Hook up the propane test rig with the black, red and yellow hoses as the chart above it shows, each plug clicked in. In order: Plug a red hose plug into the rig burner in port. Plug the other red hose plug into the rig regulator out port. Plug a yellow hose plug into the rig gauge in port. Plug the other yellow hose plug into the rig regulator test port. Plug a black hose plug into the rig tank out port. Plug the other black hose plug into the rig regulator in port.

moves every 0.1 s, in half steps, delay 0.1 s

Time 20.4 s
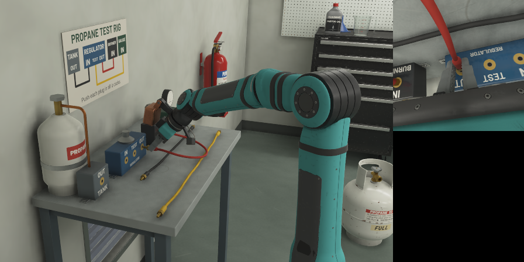C522 R461652593439576521468500405014

R475498506
R473498507
R471498508
R475498506
hold
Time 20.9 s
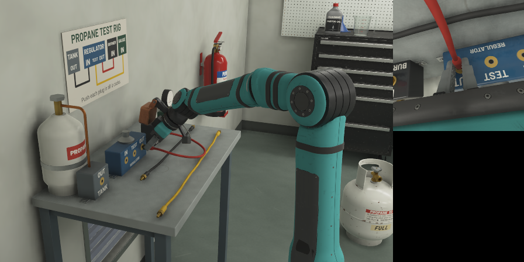C522 R458652594440577521468500405013

R486498503
R496498499
R503498497
R505498496
hold
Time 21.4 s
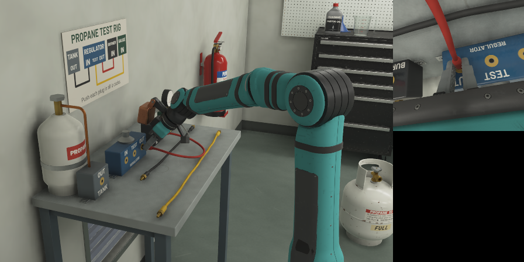C522 R457652595440577521468500405013

hold
hold
R503498497500500500519
hold
hold
R501496497
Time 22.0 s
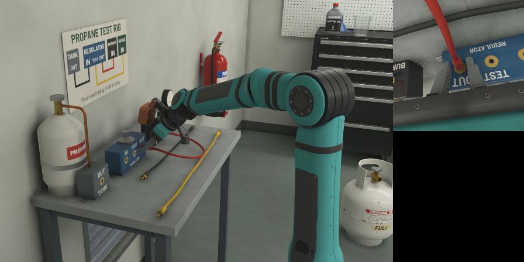C522 R457652595439576521467500405033

hold
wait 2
R518474504500508500500
R541454515500520500500
R575442537500540500500
R599444559500558500500
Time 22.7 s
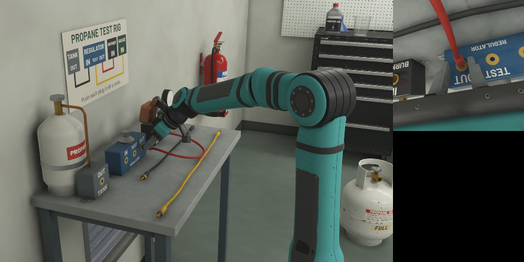C522 R459650596440576523464500407032

R615460578500572500500
R622470589502580499500
R624482595502584499500
R623488598502586499500
R622492598501586499500
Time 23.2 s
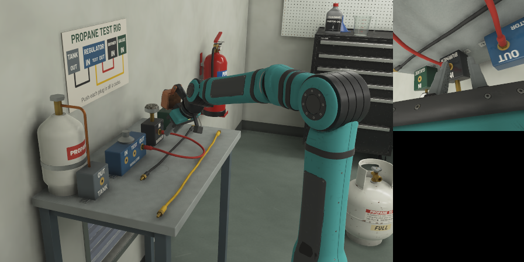C522 R480642610456577546428499431032

R623496599501588498500
R621500598503588499500
R620502598503588497500
R617504595503584497500
R609504590503578496500
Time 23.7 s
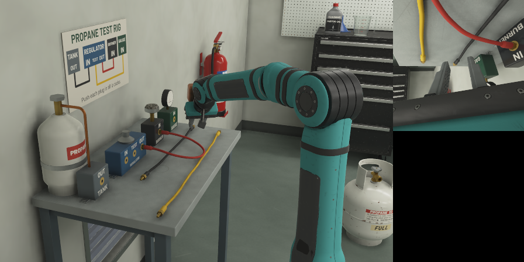C522 R503642629487577562402499481032

R594504578502568498500
R576504562502556498500
R551502538502538498500
hold
hold
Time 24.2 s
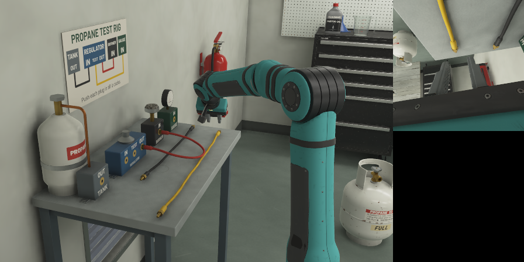C522 R520643643515577562403500524032

hold
hold
hold
R504514515
R509532533
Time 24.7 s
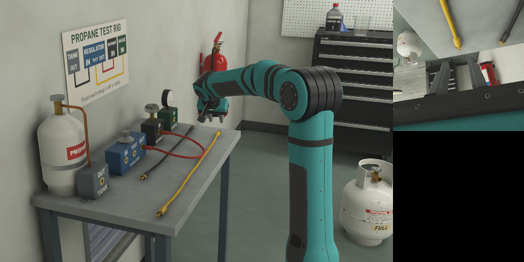C522 R521643644518576562404501528032

R513554546500502500500
R514566548
R513568536
R510564526
R508552512
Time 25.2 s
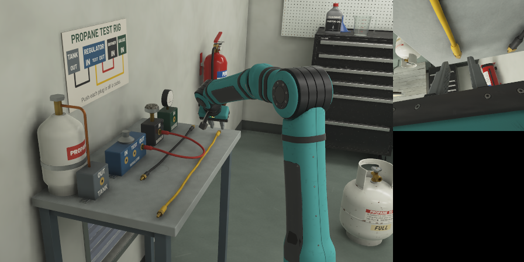C522 R523655653519577561404501529032

R504540505
R502522501
hold
R499502498
hold
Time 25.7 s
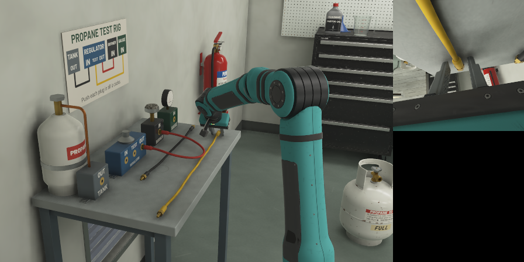C522 R524661654519576562404501529032

hold
R501498498501500502468
hold
hold
hold
R499496498
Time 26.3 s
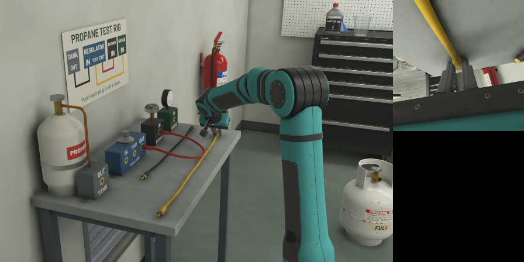C522 R524661654518576562404500529014

R496478499500494500500
R490458501500484500500
R480444504502466499500
R469444508502452499500
R459454511502438500500
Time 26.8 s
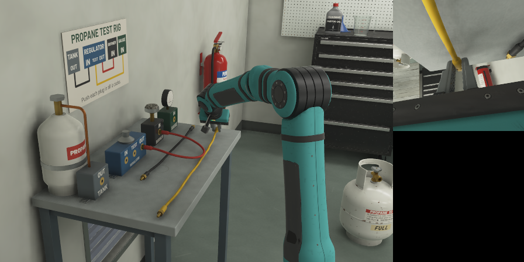C522 R522656655512576563402500519013

R455466513500432500500
R455476513500428502500
R456480513502428502500
R454484515502428502500
R454488515502428502500
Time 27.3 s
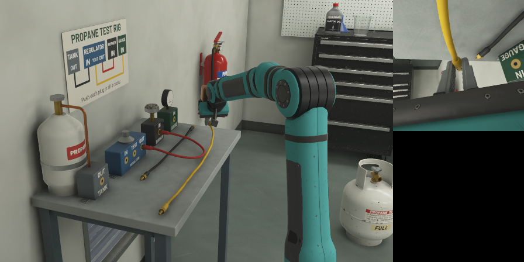C522 R513651657484577562403500474013

R451492516501426503500
R447494517501424503500
R443492517501422503500
R437496518501420503500
R434498520500422503500
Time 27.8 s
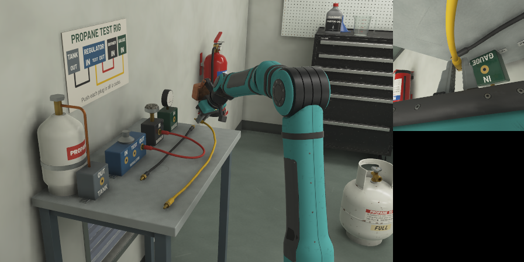C522 R503650661456577547427501432013

R433502520500430503500
R438504518500440503500
R446506515501452502500
R458506511500466500500
R472504506500480500500
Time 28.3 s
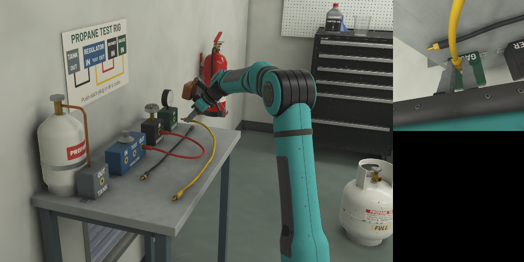C522 R492651665440576525461500408013

hold
hold
hold
R501498497500498500500
hold
hold
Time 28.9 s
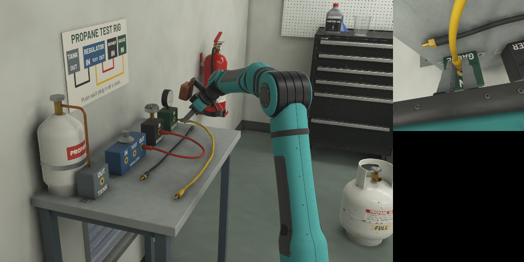C522 R489652665439576522467500406013

hold
R494496500
R486496503
R480496505
R480496505
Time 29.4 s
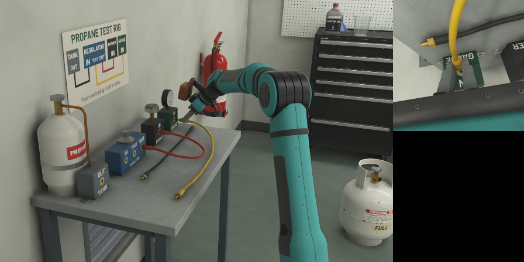C522 R488652666439576521468500405013

R481494506
R479494507
R477496506
R473496507
R473496507
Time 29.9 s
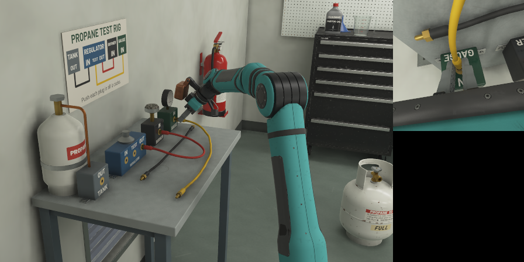C522 R484652667439577521468500405013

R475496506
hold
hold
R498496501
R505496496
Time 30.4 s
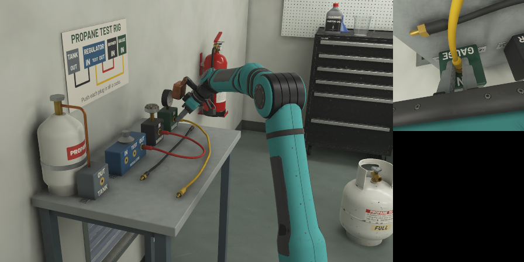C522 R482652668440577520468500405013

R507496496
hold
hold
hold
R502496495500500500519
hold
